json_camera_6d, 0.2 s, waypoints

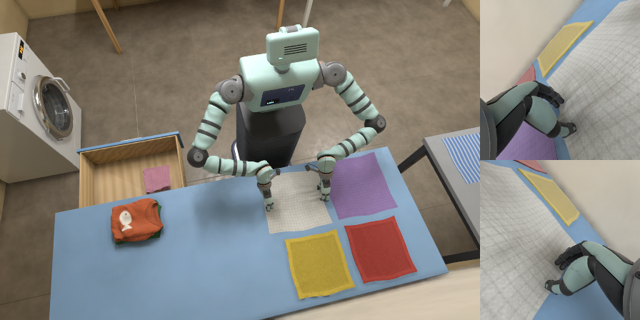R 133 205 1380, 0 43 90, 21 88 -42, 32, tips 13 17 104, 18 61 105, 3 62 105. L 391 164 1401, -1 44 90, -21 -88 42, 41, tips 13 -13 104, 18 -66 105, 4 -67 105. Base. Camera 2147, 0 -43 -90
{"right": {"position": [0.133, 0.205, 1.380], "rotation": [0.978, -0.190, 0.089, 0.210, 0.884, -0.417], "gripper": 0.032, "thumb": [0.013, 0.017, 0.104], "index": [0.018, 0.061, 0.105], "middle": [0.003, 0.062, 0.105]}, "left": {"position": [0.391, 0.164, 1.401], "rotation": [-0.978, 0.186, -0.099, -0.211, -0.881, 0.424], "gripper": 0.041, "thumb": [0.013, -0.013, 0.104], "index": [0.018, -0.066, 0.105], "middle": [0.004, -0.067, 0.105]}, "base": [0.000, 0.000, 0.000]}

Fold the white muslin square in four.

{"right": {"position": [0.133, 0.206, 1.383], "rotation": [0.978, -0.191, 0.089, 0.210, 0.885, -0.415], "gripper": 0.029, "thumb": [0.013, 0.021, 0.104], "index": [0.018, 0.059, 0.105], "middle": [0.004, 0.061, 0.105]}, "left": {"position": [0.391, 0.165, 1.404], "rotation": [-0.978, 0.186, -0.099, -0.211, -0.882, 0.421], "gripper": 0.041, "thumb": [0.013, -0.014, 0.104], "index": [0.018, -0.065, 0.105], "middle": [0.004, -0.067, 0.105]}, "base": [0.000, 0.000, 0.000]}
